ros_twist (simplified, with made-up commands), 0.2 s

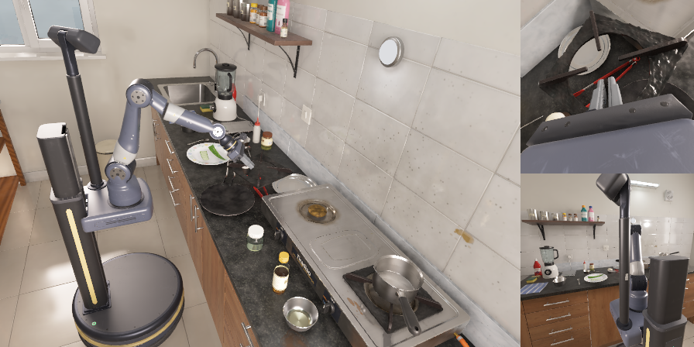R 606 -196 164, 63 -32 -70, -45 -89 0, 7. Base. Camera 67 -1388 931, 38 76 -53, 91 -40 8

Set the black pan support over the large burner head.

twist: {linear: {x: 0.000, y: -0.001, z: 0.000}, angular: {x: 0.00, y: 0.00, z: 0.00}}
gripper: {position: 0.000}
cmd_vel: {linear: {x: 0.047, y: -0.198}, angular: {z: -0.01}}
